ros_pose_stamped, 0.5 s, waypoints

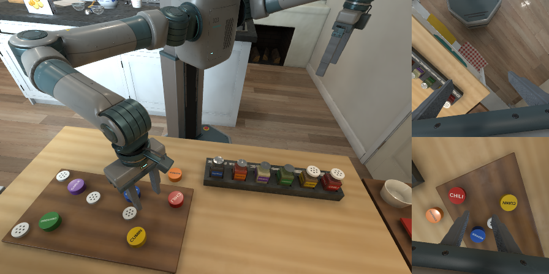R 410 -662 88, 0 1 -100, 3 -100 -1, 52. L 586 -17 318, 0 0 -100, 0 100 0, 128. Base. Camera 703 -799 593, -45 58 -68, 75 65 5
right_pose: {position: {x: 0.4100, y: -0.6620, z: 0.0882}, orientation: {x: -1.000, y: -0.014, z: 0.000, w: 0.004}}
right_gripper: {position: 0.0522}
left_pose: {position: {x: 0.5858, y: -0.0169, z: 0.3182}, orientation: {x: 0.000, y: -1.000, z: -0.001, w: 0.001}}
left_gripper: {position: 0.1280}
base: {forward: 0.0000, left: 0.0000, turn_left: 0.000}

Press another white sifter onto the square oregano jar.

right_pose: {position: {x: 0.3738, y: -0.7081, z: 0.0579}, orientation: {x: -0.999, y: 0.039, z: 0.000, w: -0.003}}
left_pose: {position: {x: 0.5861, y: -0.0168, z: 0.3180}, orientation: {x: 0.000, y: -1.000, z: -0.001, w: 0.001}}
